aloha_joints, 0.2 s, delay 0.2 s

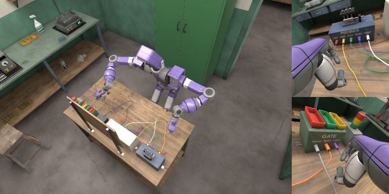R joints 89 76 -77 110 36 -70 95, 523 -418 910, 16 2 -99, 68 -73 9, 8, tips 17 30 106, 18 63 108, 6 43 74, -10 40 66. L joints 113 97 -100 132 49 -54 79, 423 350 943, 10 -22 -97, -91 -42 0, 9, tips 17 -30 107, 18 -64 108, 6 -44 74, -10 -41 66. Torso joints 425. Base. Camera 1025 703 2427, -43 -40 -81, -60 80 -8
[1.965, 1.693, -1.740, 2.311, 0.848, -0.935, 1.384, 0.09, 0.017, -0.030, 0.107, 0.018, -0.064, 0.108, 0.006, -0.044, 0.074, -0.010, -0.041, 0.066, 1.555, 1.330, -1.339, 1.915, 0.626, -1.223, 1.657, 0.09, 0.017, 0.030, 0.106, 0.018, 0.063, 0.108, 0.006, 0.043, 0.074, -0.010, 0.040, 0.066, 0.425, 0.000, 0.000, 0.000]

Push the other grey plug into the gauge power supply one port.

[1.965, 1.693, -1.740, 2.311, 0.847, -0.936, 1.384, 0.09, 0.017, -0.030, 0.106, 0.017, -0.064, 0.108, 0.006, -0.044, 0.074, -0.010, -0.041, 0.066, 1.508, 1.479, -1.351, 2.008, 0.700, -0.948, 1.416, 0.09, 0.017, 0.030, 0.107, 0.018, 0.063, 0.108, 0.006, 0.044, 0.074, -0.010, 0.040, 0.065, 0.425, 0.000, 0.000, 0.000]
